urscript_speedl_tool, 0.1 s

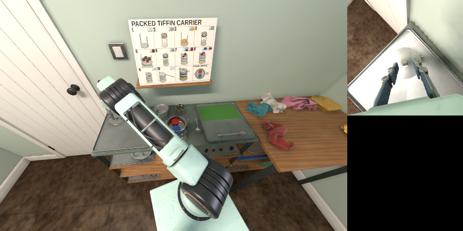R -433 635 576, -22 97 9, 39 0 92, 46. Base. Head -20 48. Camera 689, 0 74 67, 100 0 0

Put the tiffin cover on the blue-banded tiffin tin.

speedl(in_tool([-0.019, -0.003, 0.049, 0.00, 0.00, 0.00]), a=5)
rq_move(170)
set_base([0.000, 0.000, 0.00])
set_head([0.00, 0.00])
